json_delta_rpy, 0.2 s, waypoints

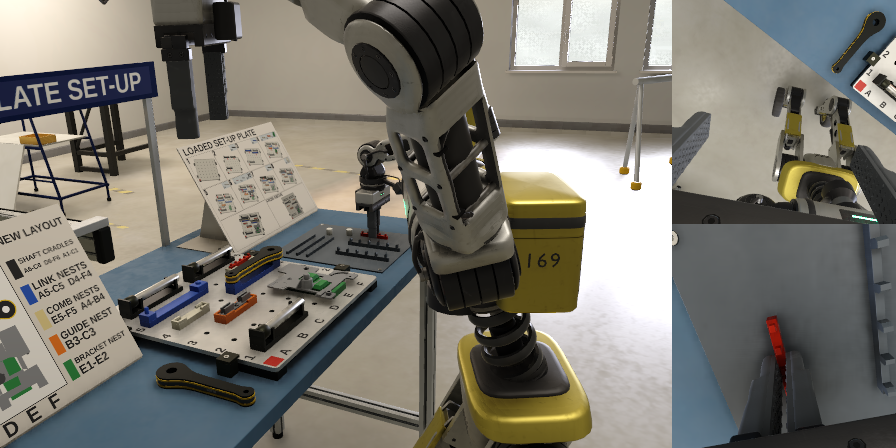R 167 -645 879, 0 0 -100, 41 91 0, 6. L 334 226 1313, 0 0 -100, 0 -100 0, 110. Base. Camera 150 864 1403, 7 -95 -31, -100 -6 -4

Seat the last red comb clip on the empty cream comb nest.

{"right": {"position": {"x": -0.1, "y": 0.4, "z": 13.4}, "grip": 0.00}}
